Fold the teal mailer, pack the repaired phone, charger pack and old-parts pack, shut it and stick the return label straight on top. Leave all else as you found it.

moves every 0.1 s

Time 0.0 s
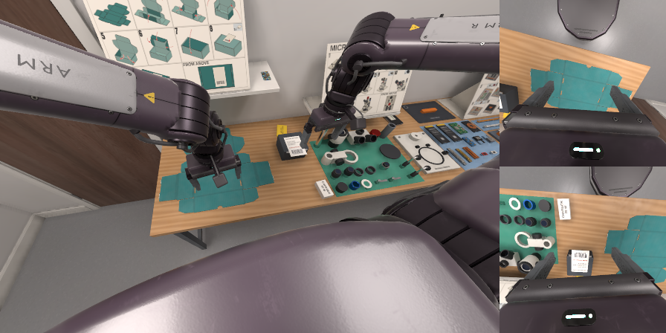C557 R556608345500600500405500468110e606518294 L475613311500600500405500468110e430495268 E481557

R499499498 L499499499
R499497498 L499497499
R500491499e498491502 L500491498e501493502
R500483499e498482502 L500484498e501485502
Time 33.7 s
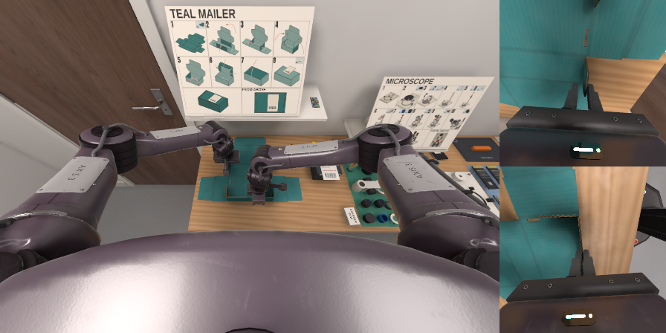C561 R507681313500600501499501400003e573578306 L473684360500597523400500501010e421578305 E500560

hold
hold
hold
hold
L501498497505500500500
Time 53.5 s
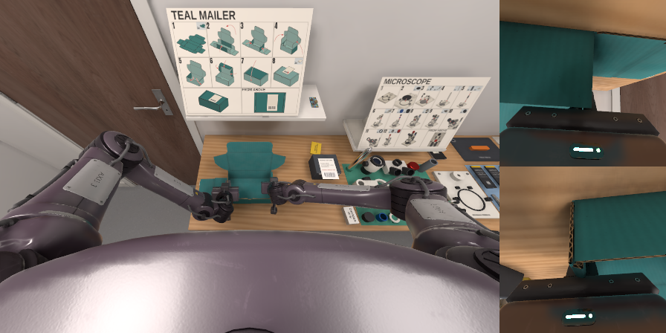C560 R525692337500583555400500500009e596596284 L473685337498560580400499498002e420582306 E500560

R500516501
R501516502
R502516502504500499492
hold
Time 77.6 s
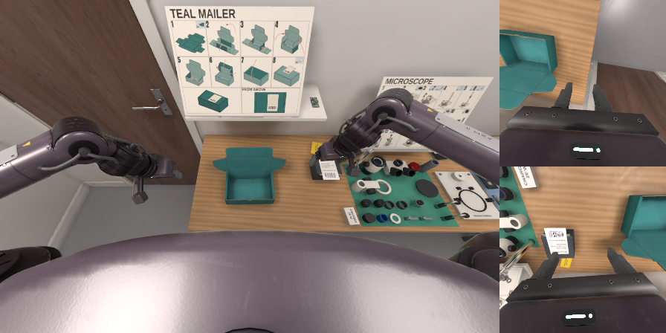C561 R570637333498598518400500492094e622562270 L432635318513596526401514499040e369558250 E500560

B501488500
B501483500
B501478500
B502473500
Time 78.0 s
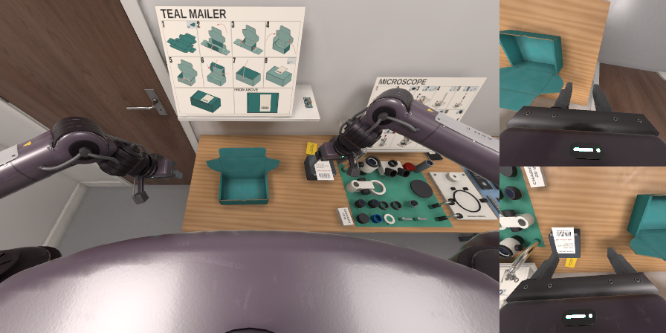C561 R570637333499598517400500492094e623562270 L432635318513596526401514499040e369558251 E500560

B502469500
B502465500
B502461500
B503457500
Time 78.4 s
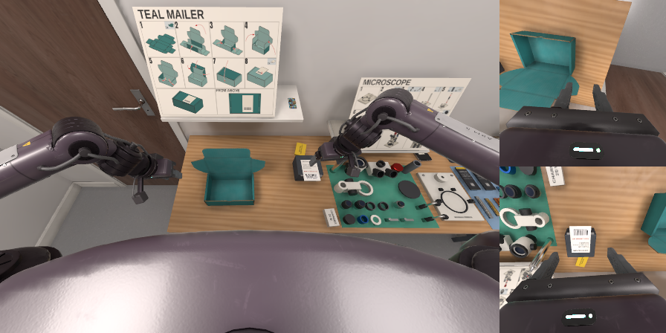C561 R570637333499598517400500492094e620562270 L432635318513596526401514499040e367558250 E500560

B503453500
B503450501
B503447501
R501500499 B504444500
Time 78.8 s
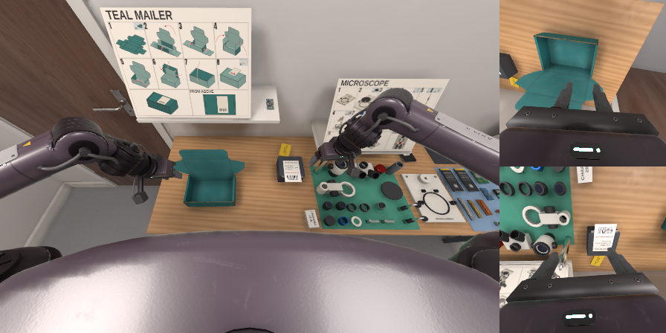C561 R570637333499598517400500492094e619562270 L432635318513596526401514499040e366558250 E500560

B504441500
B504439500
B504437500
B504436500
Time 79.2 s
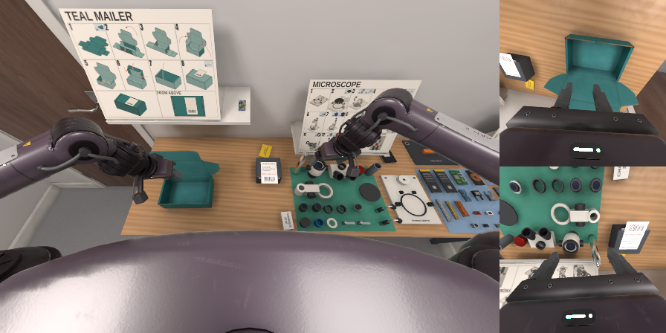C561 R570637333498598517400500492094e619563270 L432635318513596526401514499040e365558250 E500560

B504435500
B504434500
B504434500
B504434501
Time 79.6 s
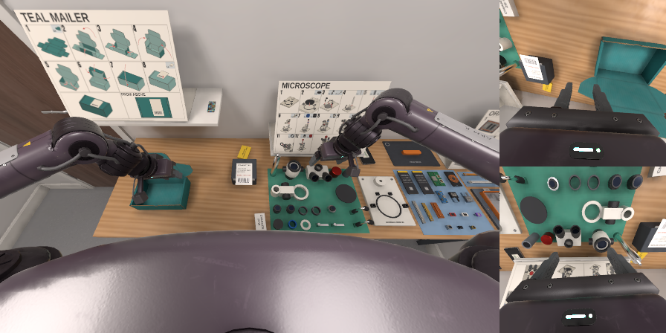C561 R569637333498598518400500492094e618563270 L432635318513596526401514499040e365558250 E500560

B504434501
B504435500
B504437500
B503438500
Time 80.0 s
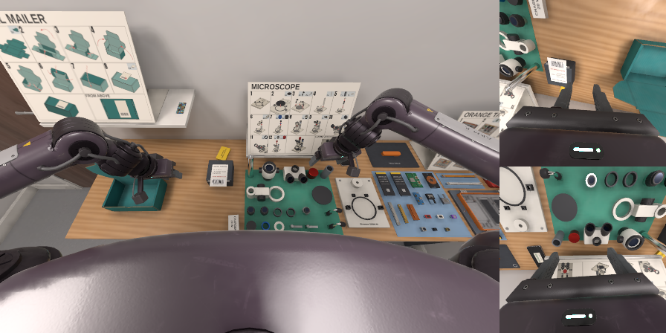C561 R569638333498598517400500492094e618563270 L431635318513596526401514499040e364558250 E500560

B503440500
B504442500
B504445500
B503448500
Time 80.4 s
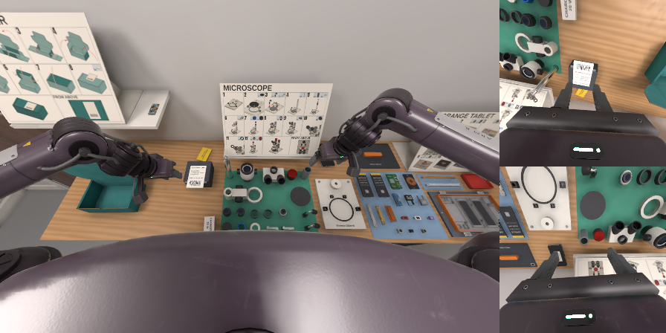C560 R569637333498598518400500492094e622563270 L431635318513596526401514499040e368558251 E500560

B503451500
B503455501
B502459501
B502462500
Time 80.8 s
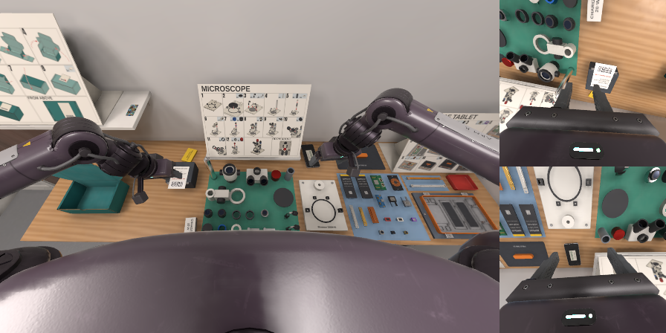C561 R569638333498598517400500492094e619562270 L431635318513596526401514499040e366558250 E500560

B502466500
B502471500
B502476500
B501480500
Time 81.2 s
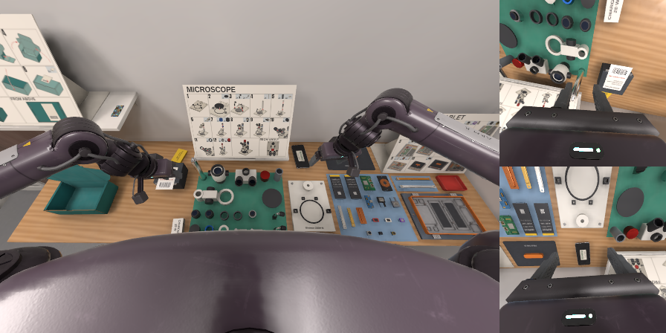C561 R569638333498598517400500492094e620563270 L431635318513596526401514499040e366558250 E500560

L498500499 B501485500
B500491500
B500496500
hold
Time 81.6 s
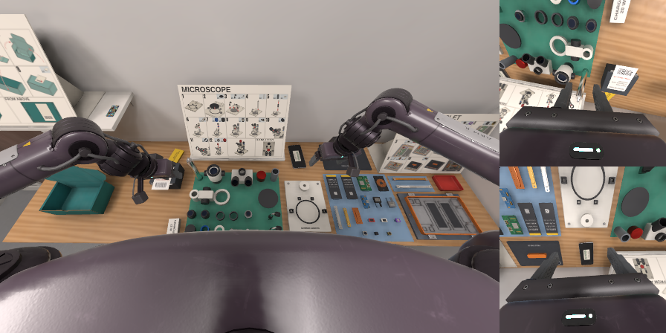C561 R569638333498598518400500492094e621563270 L431635318513596526401514499040e368558250 E500560

hold
hold
hold
hold
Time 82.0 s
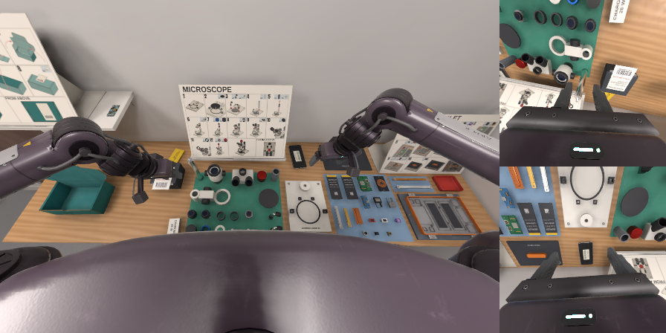C561 R570637333498598518400500492094e622563270 L432635318513596526401514499040e369558250 E500560

hold
hold
hold
R500500499 L500500499
R500504499e499505502 L500504499e500506502
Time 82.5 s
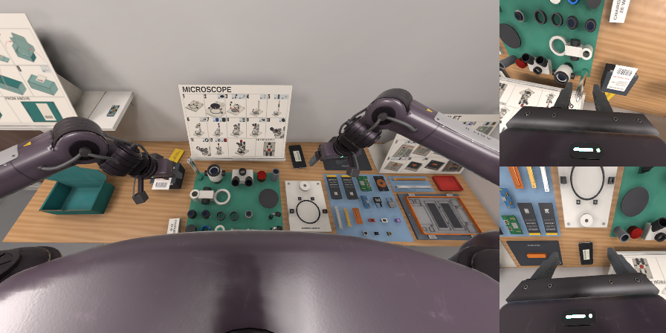C560 R569638333498598518400500492094e622562270 L432635318513596526401514499040e368557251 E500560

R500511499e499513502 L500512499e500514502
R500518499e499520502 L500518499e500521501
R500524499e499524501 L500523499e501524501
R500525499e499523501 L500525499e501523502
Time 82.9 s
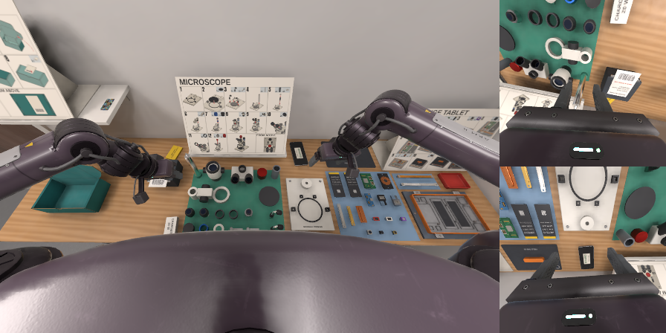C561 R569639333498598517400500492094e622562270 L432636318513596526401514499040e368557250 E500560

R500522499e499521501 L500523499e501521502
R500518499e499518501 L500518499e500519502
R500515499e499516502 L500515498e500518502
R500516499e500518502 L500516499e500520501
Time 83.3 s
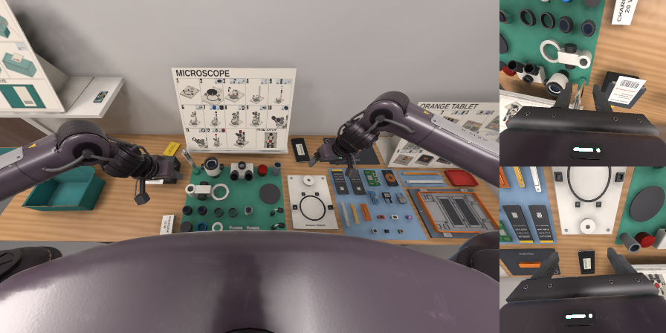C561 R569639333498598518400500492094e622562270 L432636318513596526401514499040e368557251 E500560

R500519498e499521501 L500519499e500522502
R500519499e499521501 L500519499e500522502
R501516499e499519501 L500515499e500520501
R500509499e500515502 L500509499e500516501
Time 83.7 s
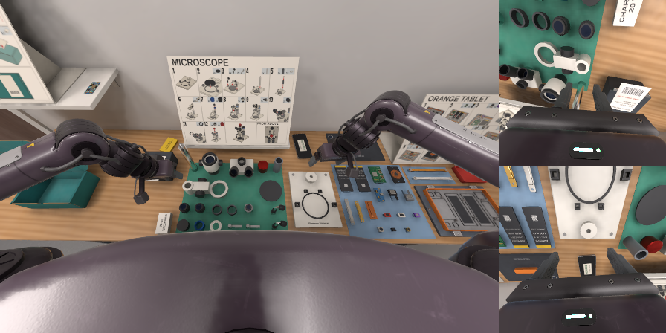C561 R569638333498598517400500492094e622562270 L432636318513596526401514499040e368557250 E500560

hold
hold
hold
hold
hold
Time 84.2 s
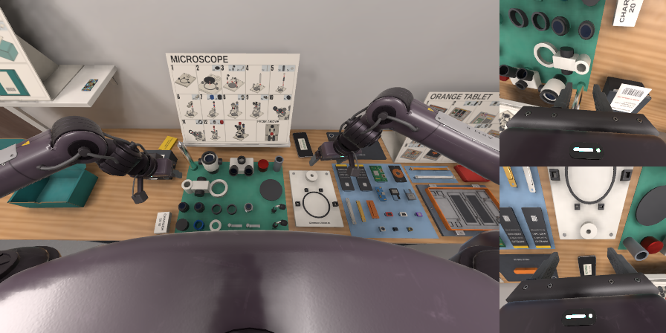C561 R569637333498598518400500492094e622562270 L432634318513596526401514499040e368557251 E500560

R499505512e494498512
R498511526e489496522
R497515539e483501529
R496518546e477505534
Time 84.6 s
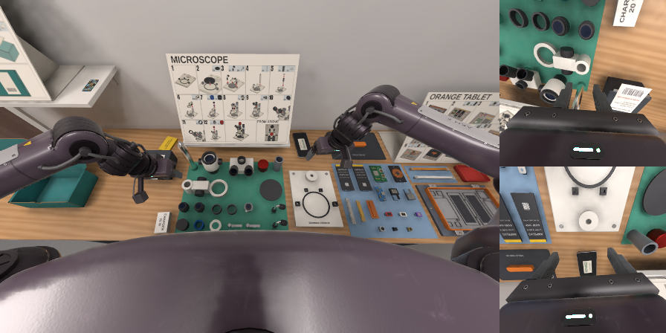C560 R569642344498598517400500492094e618562278 L432635318513596526401514499040e368558251 E500560

R496519548e473510534
R496519548e470511533
R495522546e466510533
R493523544
